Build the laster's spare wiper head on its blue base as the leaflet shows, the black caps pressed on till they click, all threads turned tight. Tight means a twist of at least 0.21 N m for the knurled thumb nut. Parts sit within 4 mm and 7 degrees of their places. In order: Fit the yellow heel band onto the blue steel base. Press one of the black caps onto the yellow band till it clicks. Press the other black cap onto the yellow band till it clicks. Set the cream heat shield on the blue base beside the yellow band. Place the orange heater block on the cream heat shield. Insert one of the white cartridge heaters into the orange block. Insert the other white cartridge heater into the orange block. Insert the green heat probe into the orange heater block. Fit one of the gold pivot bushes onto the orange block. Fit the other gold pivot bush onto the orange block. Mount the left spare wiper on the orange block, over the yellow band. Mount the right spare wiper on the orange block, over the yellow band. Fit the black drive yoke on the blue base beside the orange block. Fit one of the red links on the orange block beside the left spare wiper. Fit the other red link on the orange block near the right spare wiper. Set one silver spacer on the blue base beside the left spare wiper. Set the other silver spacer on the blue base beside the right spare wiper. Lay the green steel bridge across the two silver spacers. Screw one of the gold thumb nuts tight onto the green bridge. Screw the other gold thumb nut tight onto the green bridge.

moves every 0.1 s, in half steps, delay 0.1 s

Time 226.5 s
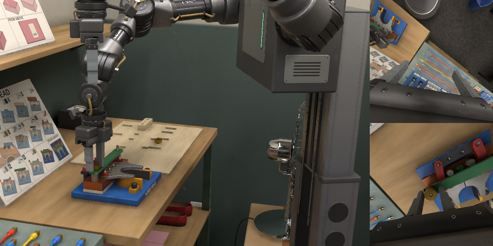C517 R441646623500600500538500592037e465543670 L452566552500600500517500401110e509485529

R500500500500380500500e502502501
R500500500500380500500e501498498
R500498500500378500500e500500500
R500498500498380499500e500498504
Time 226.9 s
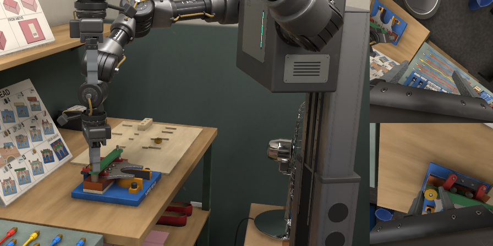C517 R441646623500600500458500591037e466543669 L452566552500600500517500401110e509485529

R500500500498380499500e499500502
R500500500500380500500e502500501
R502500501500378500500e500504500
R502500501500380500500
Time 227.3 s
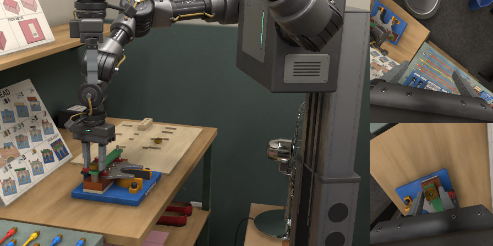C517 R441646623500600500405500531037e465543670 L452566552500600500517500401110e509485529

R500500500498378499500e501498503
R500500500500380500500e502500501
R500500500500380500500e501504503
R500500500500384500500
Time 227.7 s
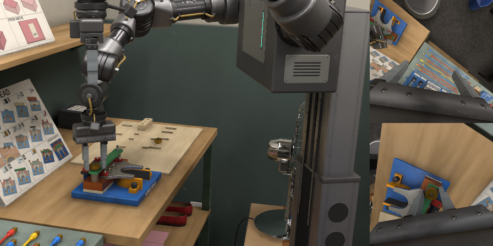C517 R441646623500600500413500451037e465543670 L452566551500600500517500401110e509485529

R500500500500410500500
R500498500500440500500
R502498501500472500500
R502500501500490500500
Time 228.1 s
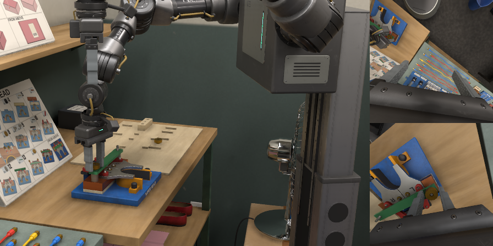C517 R441646623500600501452500412037e466541668 L452566552500600500517500401110e510485529

R500500500
R500500500498500499463
R500500500
R500500500500500500500
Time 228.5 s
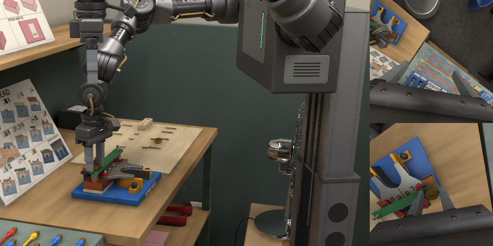C517 R441646623500600500454500411037e466540668 L452566552500600500517500401110e510485529

hold
hold
hold
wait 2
R501500503500546500500
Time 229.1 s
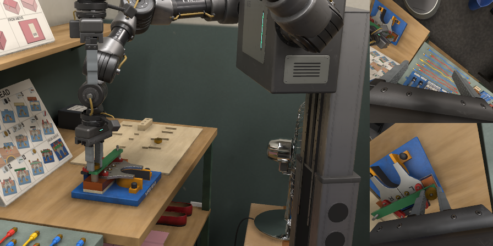C517 R441646623500600500454500411027e466540668 L452566551500600500517500401110e510485529

R501500503500592500500
R501500503500620500500
R501500503500622500500
R501500503500622500500
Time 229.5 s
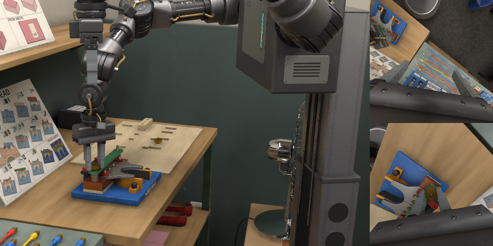C517 R441646623500600500412500453027e465544670 L452566551500600500517500401110e510485529

R501500503501620498500
R501498503501618498500
R501498503501620498500
R501498503501620498500
